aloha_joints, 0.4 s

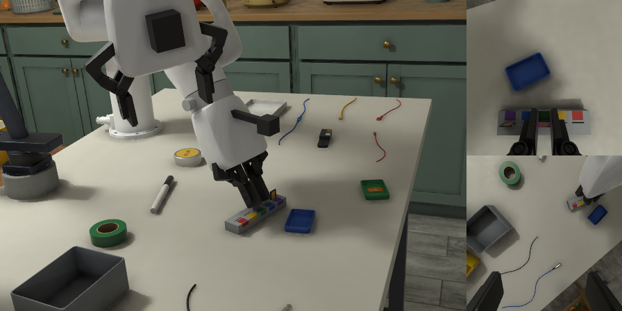R joints 43 -26 -27 136 -5 65 -111, 412 -227 1075, 1 13 -99, 75 65 9, 89. L joints 72 25 -31 135 -24 -5 45, 455 -40 871, 45 -22 -87, -44 -90 0, 14. Camera 697 -842 1276, -30 88 -38, 95 29 -7
[1.262, 0.433, -0.538, 2.356, -0.413, -0.095, 0.791, 0.16, 0.755, -0.453, -0.475, 2.365, -0.083, 1.136, -1.940, 1.00]

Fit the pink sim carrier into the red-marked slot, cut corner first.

[1.305, 0.391, -0.549, 2.342, -0.408, -0.030, 0.801, 0.05, 0.755, -0.453, -0.475, 2.365, -0.083, 1.136, -1.940, 1.00]
